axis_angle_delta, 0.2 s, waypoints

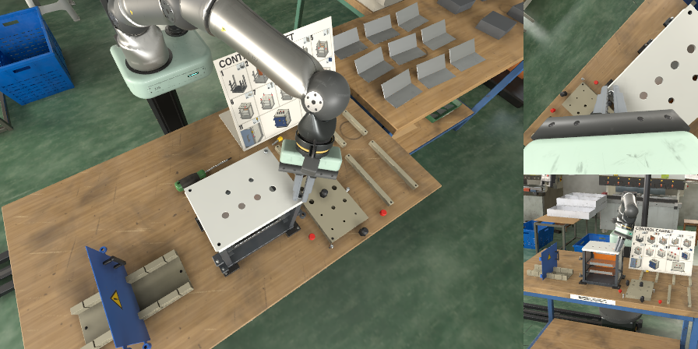R 789 116 238, 28 -25 -93, -65 -76 0, 9. Base. Camera 935 -81 750, -40 26 -88, 52 86 2

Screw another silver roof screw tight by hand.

position: 0.0 -0.1 -0.1; rotation: 0.01 -0.01 -1.00 8.1; gripper: 0.0
